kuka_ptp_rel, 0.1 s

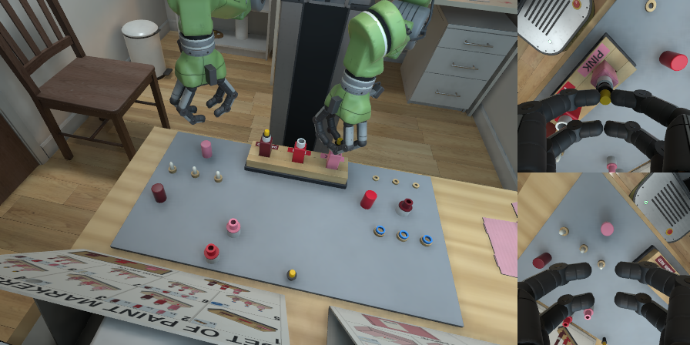R joints 3 -29 68 75 119 149 -20, 426 -215 913, 0 0 -100, -72 70 0, 22, tips 19 -19 130, 18 19 130, -18 19 130, -18 -18 130. L joints -21 -21 38 96 128 140 10, 393 71 861, 5 -5 -100, 73 68 0, 8, tips 19 13 130, 18 -11 130, -18 -8 129, -18 8 129. Torso joints 747. Base. Camera 913 -11 1326, -65 -11 -76, -21 98 4

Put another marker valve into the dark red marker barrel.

R: GRIP(22.5)
L: PTP_REL {A1 0.01, A2 -0.01, A3 0.06, A4 -0.04, A5 -0.02, A6 0.04, A7 -0.03}
L: GRIP(0.0)
